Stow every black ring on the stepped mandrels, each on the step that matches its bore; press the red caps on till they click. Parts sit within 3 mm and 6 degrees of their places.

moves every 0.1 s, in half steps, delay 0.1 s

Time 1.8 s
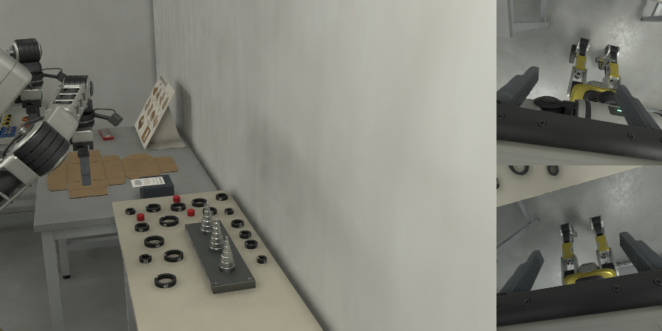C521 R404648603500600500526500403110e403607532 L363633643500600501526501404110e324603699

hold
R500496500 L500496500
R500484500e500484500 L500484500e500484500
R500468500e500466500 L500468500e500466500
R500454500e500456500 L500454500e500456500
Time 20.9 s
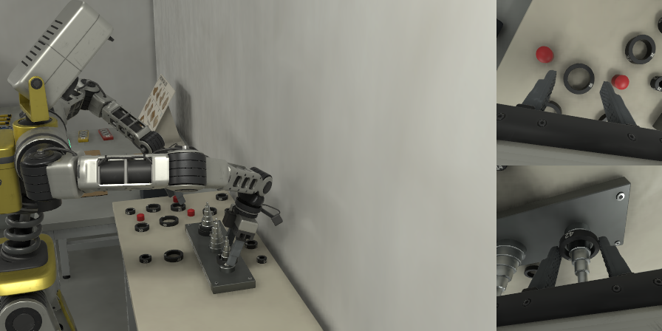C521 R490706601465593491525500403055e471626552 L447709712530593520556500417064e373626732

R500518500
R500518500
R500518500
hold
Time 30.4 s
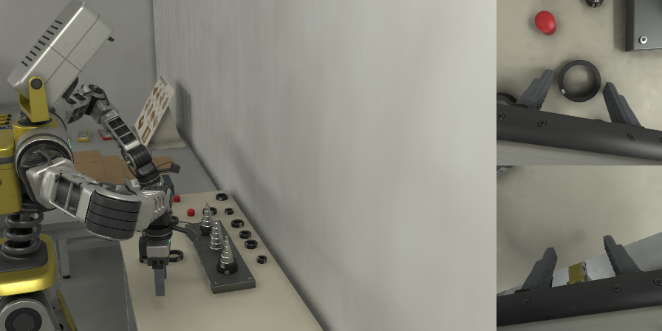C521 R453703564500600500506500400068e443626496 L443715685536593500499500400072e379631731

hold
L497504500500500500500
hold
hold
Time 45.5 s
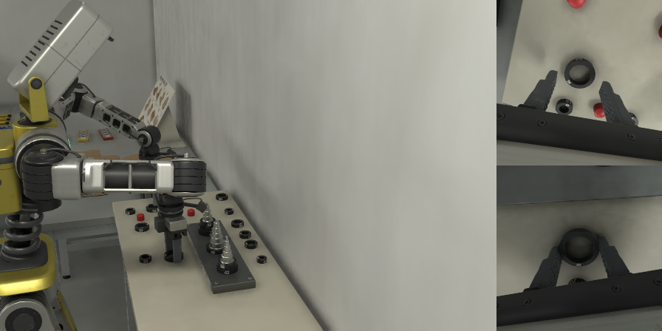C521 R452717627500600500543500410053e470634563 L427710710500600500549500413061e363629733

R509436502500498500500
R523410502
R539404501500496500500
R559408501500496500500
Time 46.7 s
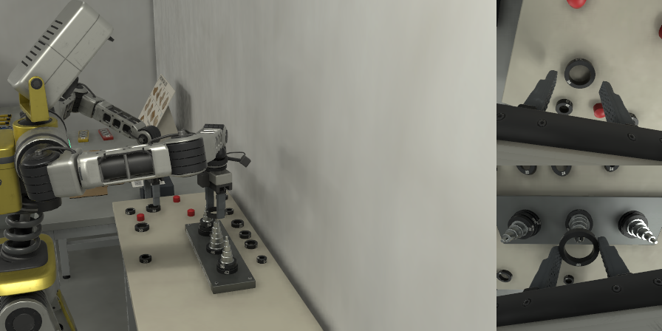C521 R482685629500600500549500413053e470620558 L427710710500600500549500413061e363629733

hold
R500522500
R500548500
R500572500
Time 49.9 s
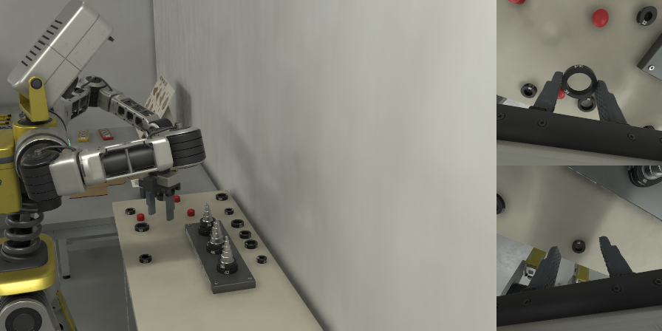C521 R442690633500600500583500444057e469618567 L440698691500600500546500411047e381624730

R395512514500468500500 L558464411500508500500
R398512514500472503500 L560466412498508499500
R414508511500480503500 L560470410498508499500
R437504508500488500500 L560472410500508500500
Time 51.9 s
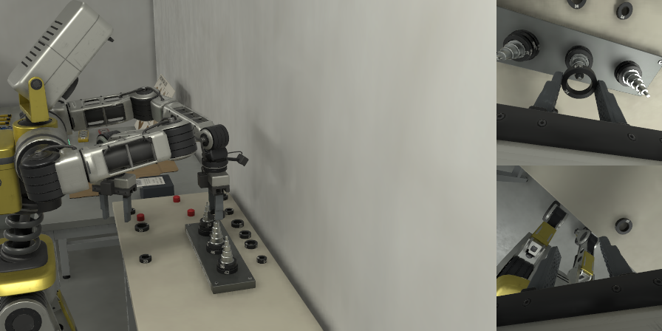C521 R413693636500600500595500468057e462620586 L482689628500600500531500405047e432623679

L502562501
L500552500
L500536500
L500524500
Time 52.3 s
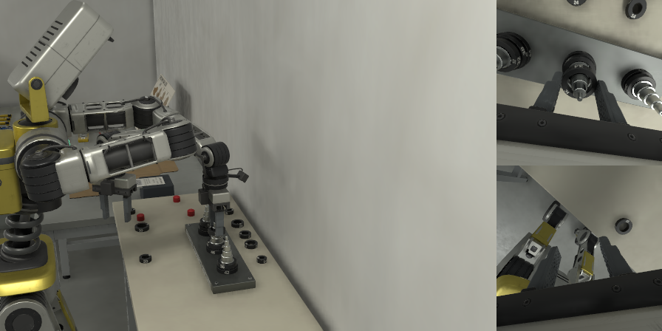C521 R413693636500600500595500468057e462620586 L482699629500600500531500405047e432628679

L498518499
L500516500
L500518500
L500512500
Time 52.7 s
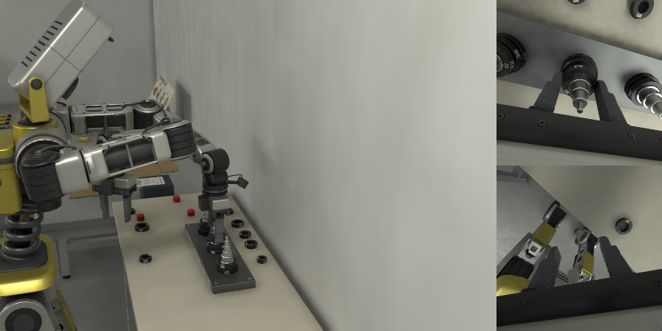C521 R413693636500600500595500468057e462620586 L482703628500600500531500405047e432630678

hold
hold
R500500503 L500502500500500500510
R501502508
R505504514503498500500
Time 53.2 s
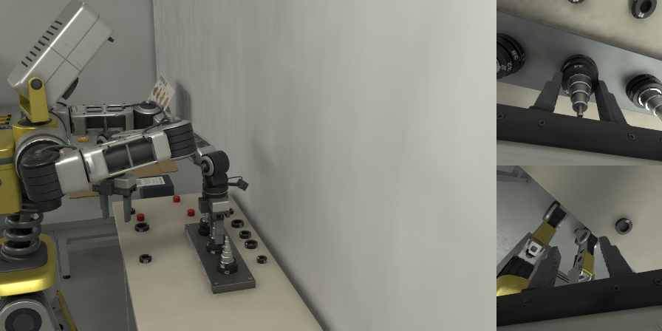C521 R413693637500600500595500468057e462620586 L482704628500600500531500405047e432631678

R507504518
R507508525506498499500
R509514534508498499500 L500494500
R514526548512494497500 L500468500
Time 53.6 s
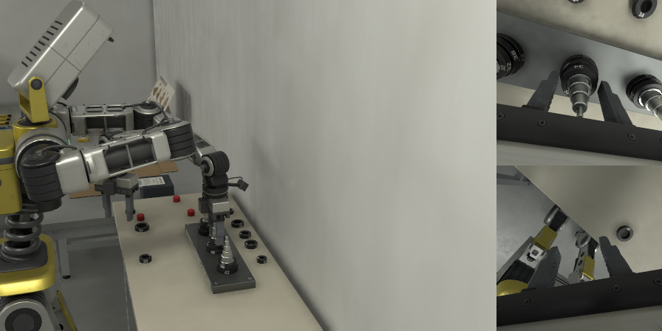C521 R414694640500600502595500469057e462621588 L482705628500600500531500405057e432631678

R516536562519492494500 L500440503
R520542574525490493500 L500422513500498500500e495452514
R522546581528488493500 L500422527501496498500
R524544585528488493500 L501436556501494498500
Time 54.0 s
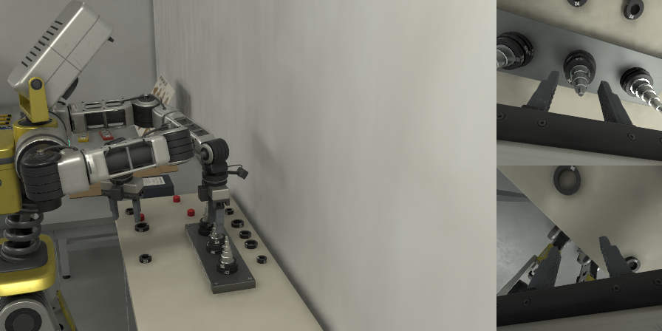C521 R418702655504598518597501475057e460628593 L482691630501600500532500405057e431622681

R522538584526488492500 L501456583502494497500
R520526570519492494500 L501476600502492497500
R513514552512496497500 L500488607504492495497
R509504529508498499500 L500498607504490495500
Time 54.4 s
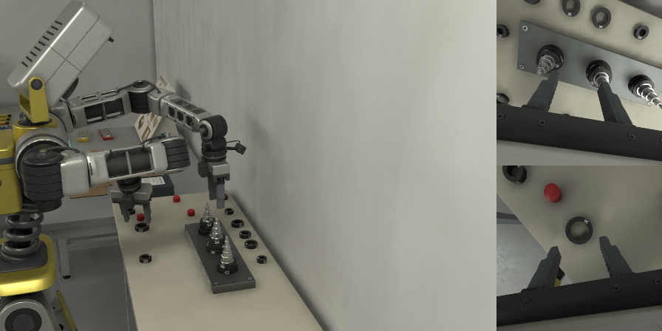C521 R422709670506595532598500482057e457633596 L482683645503600501536500407057e426618692

L502504608505490494500
L502510608505490494500
L500514607503490492500e459498552
L500518607503488492500e461500546
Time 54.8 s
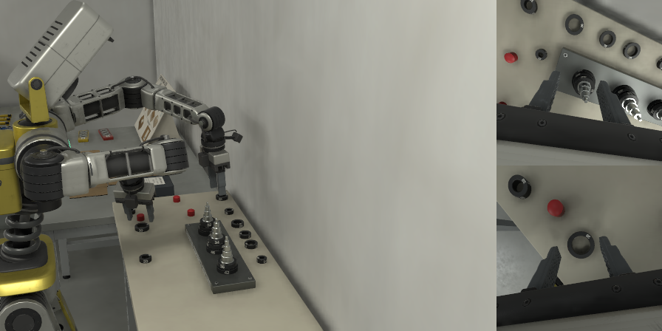C521 R423709674506593535599500483057e457634597 L482684669507600505542501409054e418618705

L501520606505488494500e462510541
L501524606505488494500e464520538
L501526606505488494500e469518532
L501530606503488492500e473516527
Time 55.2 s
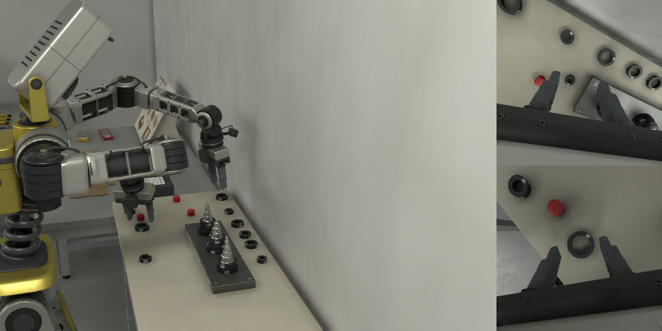C521 R423709674506593536599500483057e457634597 L482688692512599508550501413054e410620714

R500500500 L501532603503490492500
L502536601505490494500
L501542600504490495500
L501548596504490495500
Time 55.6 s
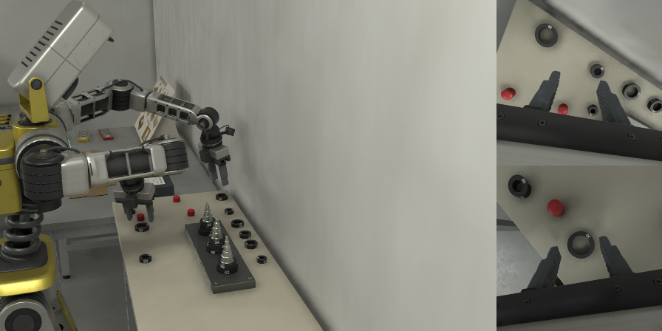C521 R423709674506593535599500483057e457634597 L482695714516598512557500418054e404625719

L501554586504492495500
L499554562504494495500
L500546537
L501526516501498498500
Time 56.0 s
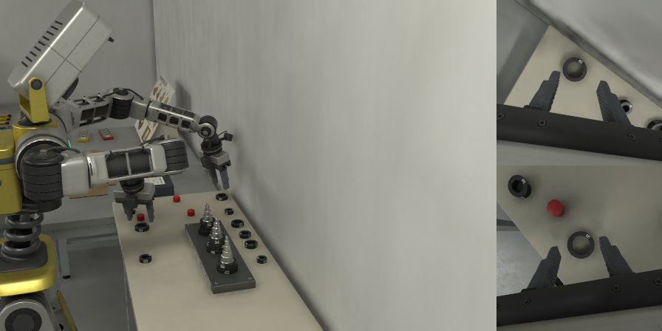C521 R423709674506593535599500483057e457634597 L482708733518597515562500422054e403633720

hold
L501500498
hold
R500504500
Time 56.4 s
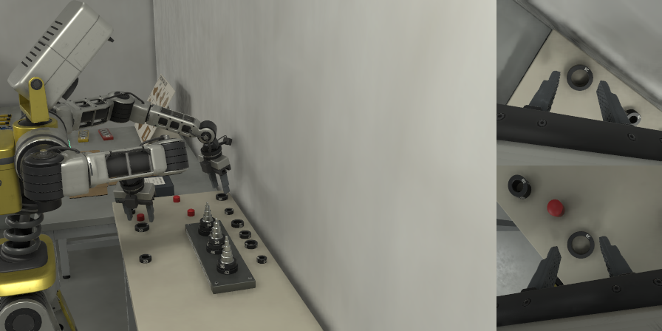C521 R423709674506593535599500483057e457634597 L482710734519597515562500422054e403634720

R500522500
R501540498
R501534498
R501520498500500500476
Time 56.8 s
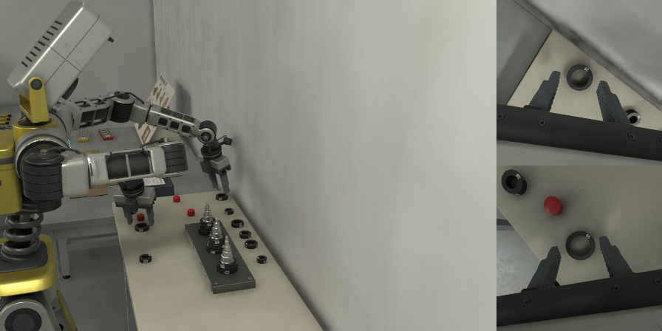C521 R423714674506593535599500483057e456636597 L482710734519597515562500422054e403634720

R500508500
R499504502
hold
R500502500
hold
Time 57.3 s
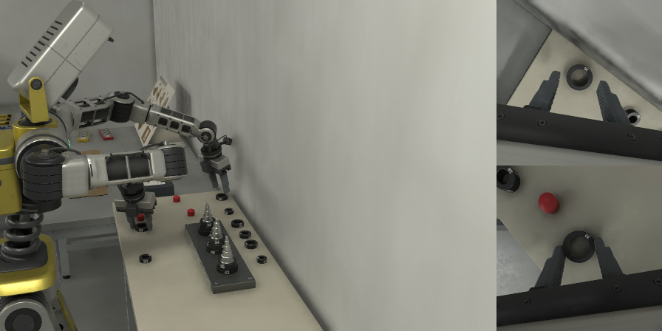C521 R423716674506593535599500483043e456638597 L482710734519597515562500422054e403634720

R501498498
R510482490
R522466477500502500500
R541456455500508500500
R558458436500514500500
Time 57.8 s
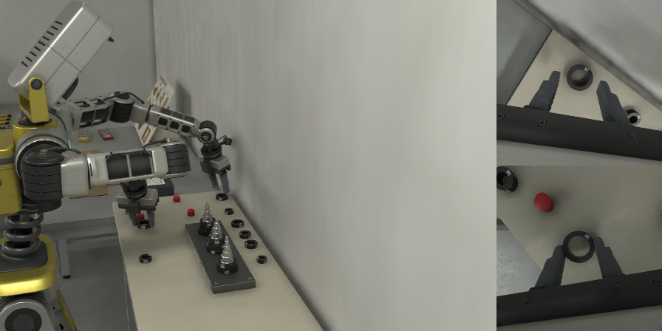C521 R428710668507593535598500480043e460633592 L482710734519597515562500422054e403634720

R568460426500516500500
R569462424500518500500
R569464424498520499500
R569466424498520499500
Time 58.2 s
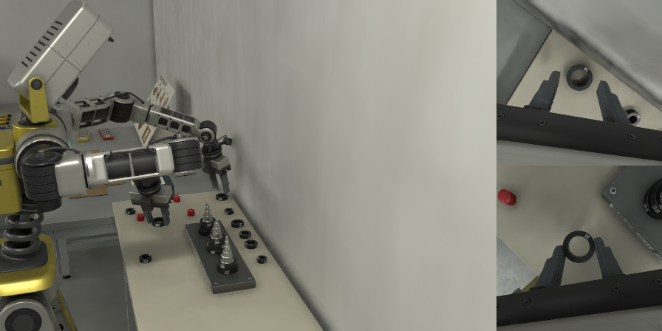C521 R441703654511593535595500469043e466627578 L482710734519597515562500422054e403634720

R569466424500522500500
R568466421500522500500
R568468421500522500500
R570470422497522500500e494470414
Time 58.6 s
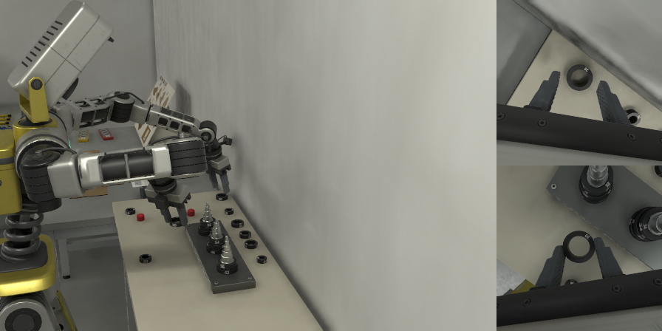C521 R456696638516593533589500455043e470621558 L482710734519597515562500422054e403634720

R569470424497522500500
R569470424500522500500
R568472421500522500500
R571472421500520500500
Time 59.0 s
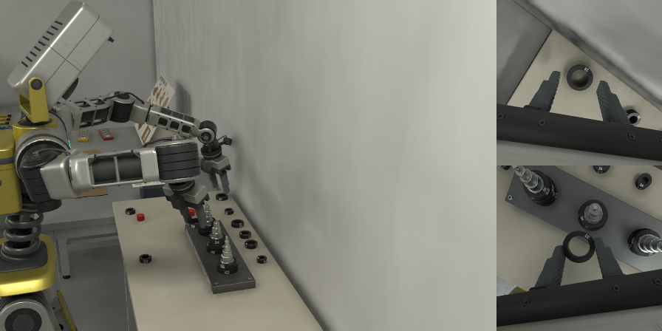C521 R471689621521593529581500441043e468616539 L482710734519597515562500422054e403634720

R570474422498518499500
R566480424498516499500
R556488437500512500500e477498451
R542496454500508500500
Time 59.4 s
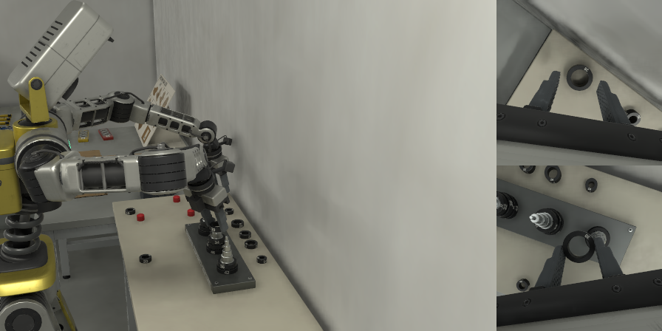C521 R486684605525593526572500431043e463616523 L482710734519597515562500422054e403634720

R522498477
hold
R500500500
hold
R500504500
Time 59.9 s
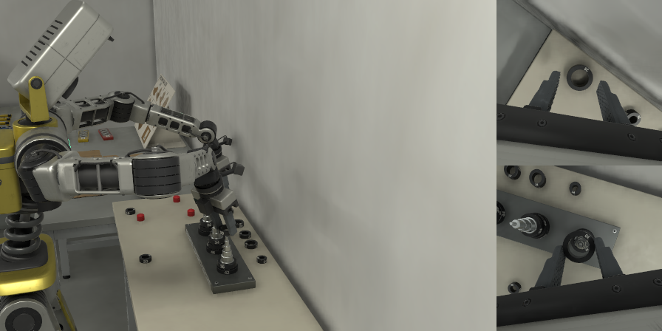C521 R490684601525593525571500429043e460616518 L482710734519597515562500422054e403633720

R498518499
R498536499
R498556499
R500564500
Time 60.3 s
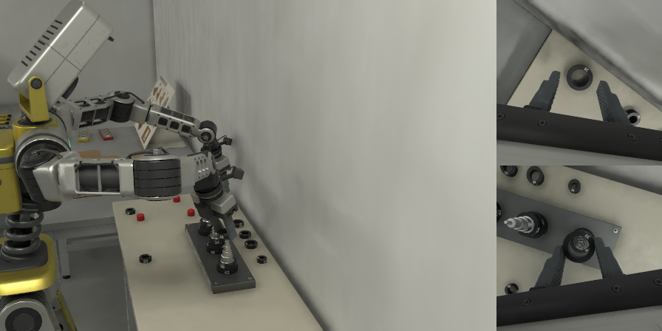C521 R490688601525593525571500429043e461618519 L482710734519597515562500422054e403633720

R500554500
R500536500
R499522502
R500518500
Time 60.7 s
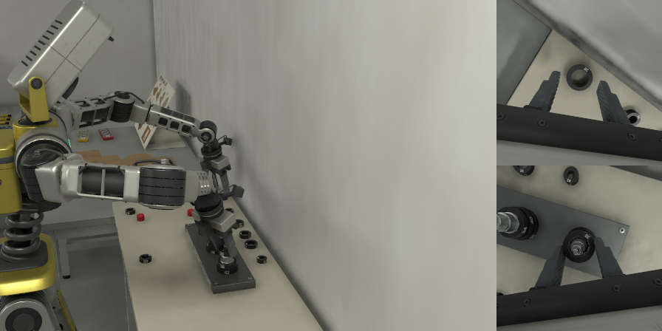C521 R490699601525593525571500429043e463623520 L482710734519597515562500422054e403633720

R500518500
R500518500
hold
R500504500
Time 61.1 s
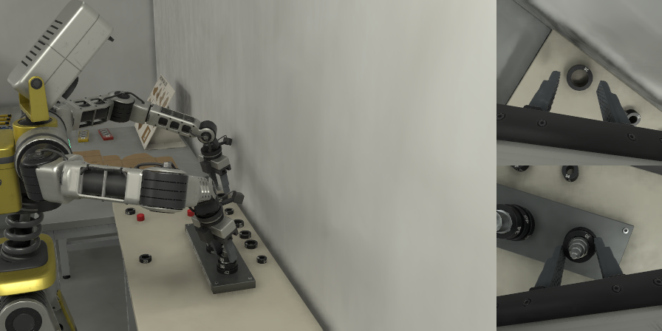C521 R490703601525593525571500429043e463625521 L482710734519597515562500422054e403633720

hold
hold
R500502500500502500510 L501524498
L502542497
L502538497
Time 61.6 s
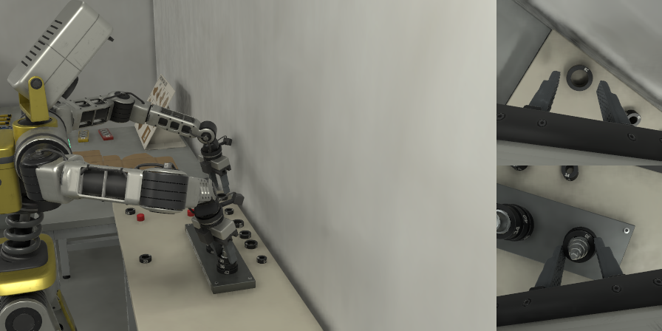C521 R490704601526593525570500429045e463625521 L482711734519597515563500422054e404634719

L501518498500500500477
L498508499
R501494498 L500504500
R501468498499504502500e497478498
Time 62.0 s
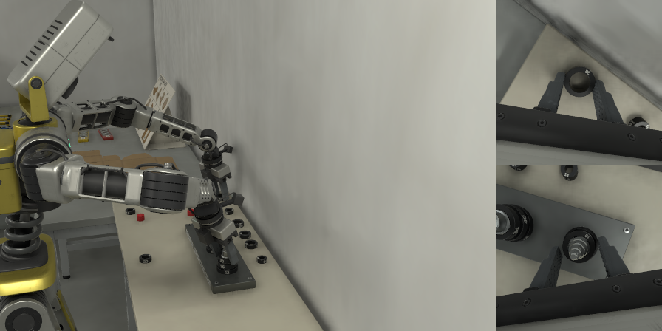C521 R490704601526593525570500429053e463625521 L482717733519597515562500422040e405637718

R504440495498510506500e494464495
R507428488496520509500 L499502502
R512430477495528514500 L500498500
R522448464492532517500 L500476493
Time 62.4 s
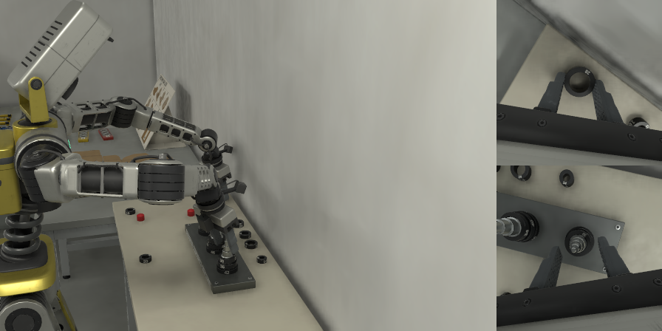C521 R491694599524595522564501423053e462619520 L482717733519597515562500422040e405637718

R530470453492532517500 L500452480500502500500
R532494447492532517500 L499438452500504500500
R532512447494534515500 L498438426500506500500
R531528448494534515500 L500444410500508500500e497458500
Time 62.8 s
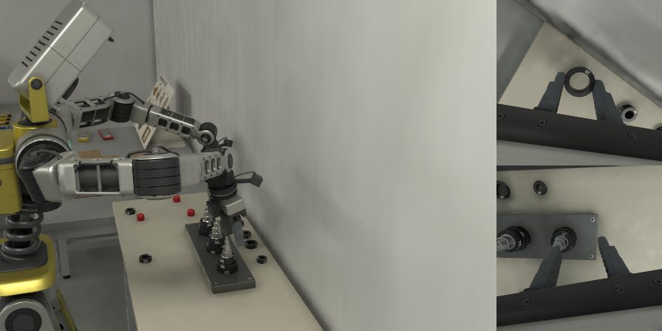C521 R497687589515598511541504409053e460617518 L482707726519597515561500421040e403630720

R530536450494532515500 L500452406500510500500e506466495
R530544453494532515500 L499460400499510502500e514470488
R529550454492532514500 L499464400499510502500
R524550461493526512500 L499466400500512500500
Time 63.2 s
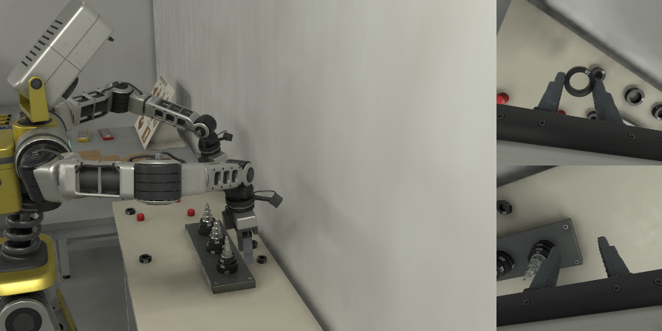C521 R503693579507600505520503402053e461620519 L482698708520597514556500417040e404625719

R516544472496518509500 L499468397500512500500
R508528486496510505500 L499470397498512499500
L499470397497512500500
R500500500 L499474397499512502500
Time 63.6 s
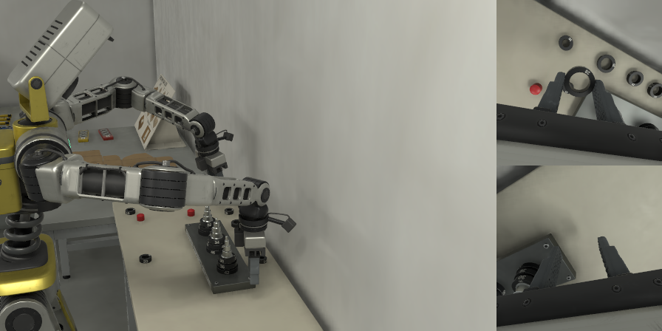C521 R507702573500600500505500400053e463624521 L482691686522597512549500413040e409621714

R500498500501500498500 L497476396500512500500
L497478396500512500500e539482451
L499480394500510500500e538480446
R500500500 L500482396500510500500
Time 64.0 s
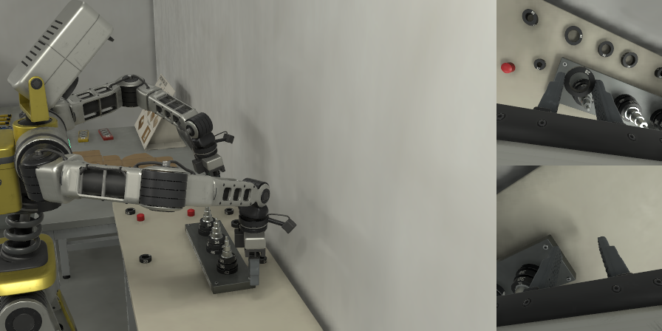C521 R507702573500600500505500400053e463624521 L482685664522597510541500409040e417617706

L500484396500510500500
L497488396498510499500
L498496399498508499500
L500508420500506500500
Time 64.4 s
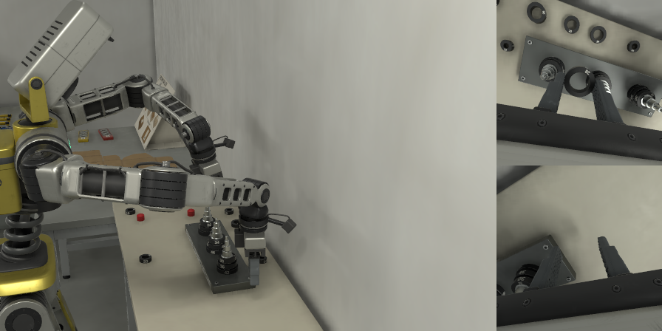C521 R507702573500600500505500400053e463624521 L482682641523597508534500406040e425615692

L499516444500504500500
L499512474
L500504493
L500500500
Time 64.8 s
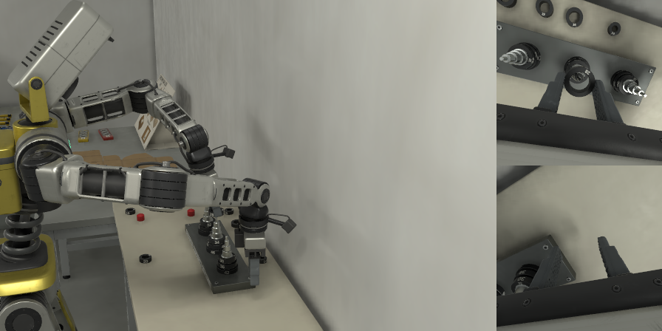C521 R507702573500600500505500400053e463624521 L482684628523597508531500405040e430617683

hold
L500502500
L500512500
L500526500
L498540499
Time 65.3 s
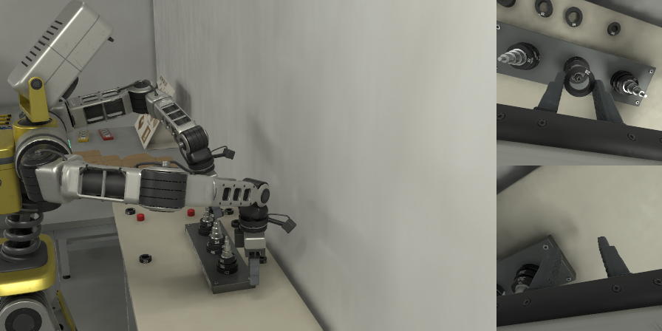C521 R507702573500600500505500400053e463624521 L482685628523597507531500405040e430617683

L498548499
L500544500
L500532500
L500522500
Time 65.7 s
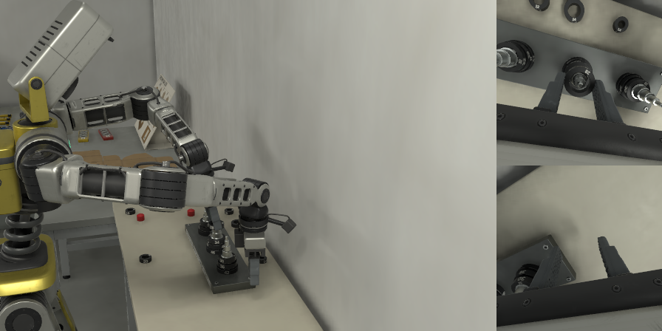C521 R507702573500600500505500400053e463624521 L482695628523597508531500405040e431622682

L500518500
L500518500
L500518500
L500510500
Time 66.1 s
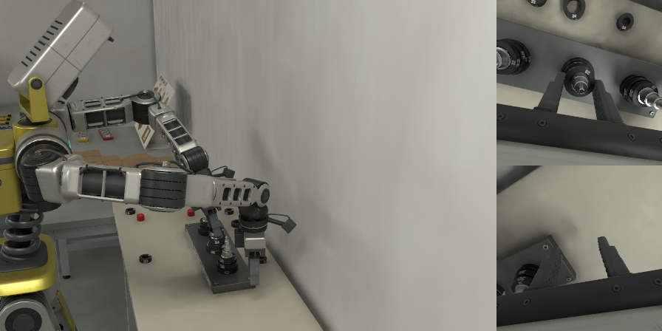C521 R507702573500600500505500400053e463624521 L482699628523597507531500405040e431625682

hold
hold
L500502500500500500511
hold
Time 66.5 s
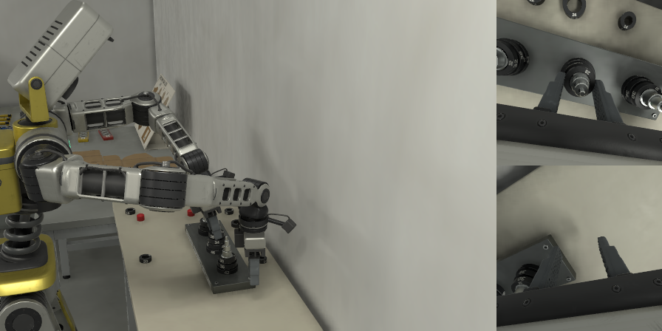C521 R507702573500600500505500400053e463624521 L482700628523597508531500405040e431625682

hold
hold
L500482503
L501450506499500502500
